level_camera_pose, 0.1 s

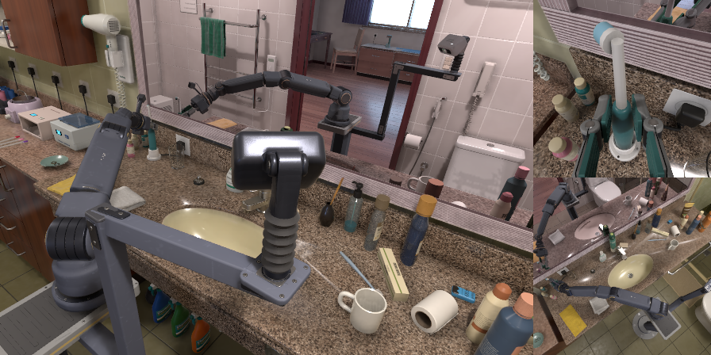R -442 540 1320, 11 48 87, 99 0 -12, 22. Camera 1594, 3 49 87, 100 -6 0
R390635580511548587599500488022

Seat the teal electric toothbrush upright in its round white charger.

R390635580511548587599500488000
